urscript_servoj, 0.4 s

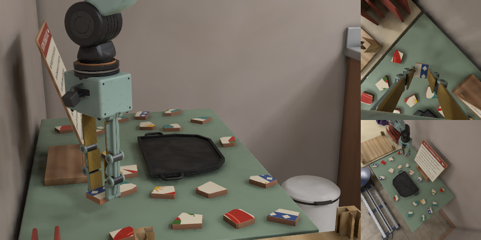R joints -27 46 95 0 38 111, 771 374 75, 0 0 -100, 100 9 0, 47. Torso joints 110. Base. Camera -115 917 539, 72 -62 -30, -65 -76 -1
servoj([-0.4676, 0.8100, 1.6591, 0.0018, 0.6713, 1.9425])
rq_move(188)
set_torso([0.110])
set_base([0.000, 0.000, 0.0000])

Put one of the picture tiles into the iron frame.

servoj([-0.4676, 0.8089, 1.6533, 0.0020, 0.6840, 1.9425])
rq_move(193)
set_base([0.000, 0.000, -0.0001])
